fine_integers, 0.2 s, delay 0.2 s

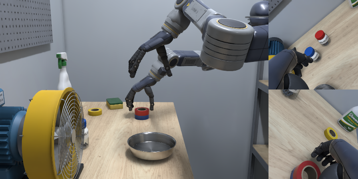R 556 -206 47, 0 1 -100, 100 0 0, 73, tips 16 2 125, 22 90 126, 3 90 126, -13 85 122, -28 87 109. L 512 38 238, 0 0 -100, -100 0 0, 96, tips 15 12 123, 21 -106 124, 4 -106 125, -13 -107 122, -28 -104 102. Camera 511 935 396, 6 -97 -23, -100 -6 -1
55584,-20641,4734,-22138,-22233,-86,7338,1555,165,12455,2161,9004,12580,348,9001,12584,-1276,8463,12248,-2816,8728,10921,51203,3796,23772,22214,-22208,-58,9600,1509,1197,12309,2108,-10566,12423,400,-10621,12529,-1253,-10688,12155,-2814,-10438,10221

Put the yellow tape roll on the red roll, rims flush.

61633,-22010,8496,-22310,-22059,-61,9193,1555,-620,12433,2060,10004,12580,351,10073,12567,-1276,10063,12148,-2801,10023,10472,51203,3819,23778,22216,-22212,-37,9600,1509,1197,12310,2108,-10566,12423,400,-10620,12530,-1253,-10688,12155,-2814,-10438,10221
